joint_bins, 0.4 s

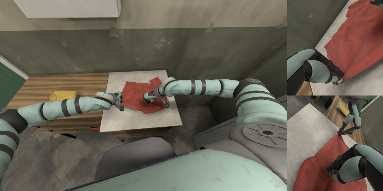R joints 47 62 -65 122 70 -52 25, 382 -125 61, 0 0 -100, 49 87 0, 0, tips 11 38 103, 19 42 106, 3 42 106. L joints 61 42 -78 114 48 -77 94, 437 43 49, 2 -1 -100, -92 40 -2, 0, tips 11 -34 106, 18 -42 105, 2 -42 106. Torso joints 291. Base. Head -14 52. Camera 105 -19 587, 53 -15 -83, -24 -97 2

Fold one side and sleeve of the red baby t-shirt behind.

121 120 123 114 122 137 118 0 128 128 128 128 128 128 128 128 128 120 122 122 113 116 142 123 0 128 128 128 128 128 128 128 128 128 146 128 128 128 128 128
